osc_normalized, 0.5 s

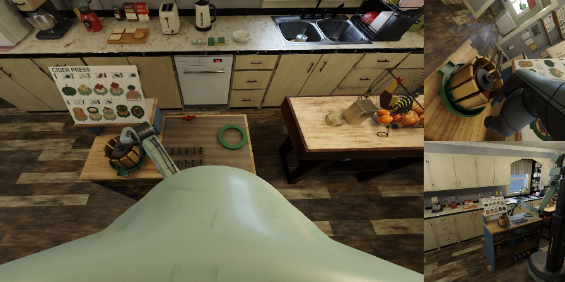R 500 406 1005, 33 0 -94, 13 99 5, 11, tips 19 35 149, 21 77 150, 9 53 84, -13 50 75. Base. Camera 97 2 1743, 50 1 -87, 3 -100 0

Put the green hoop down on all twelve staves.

[0.000, -0.023, 0.009, -0.009, 0.017, -0.003, 0.84, 0.000, 0.000, 0.000, 0.000, 0.000, 0.000, -0.004, -0.004, 0.026, 0.000, -0.007, 0.013, 0.000, 0.000, 0.000]
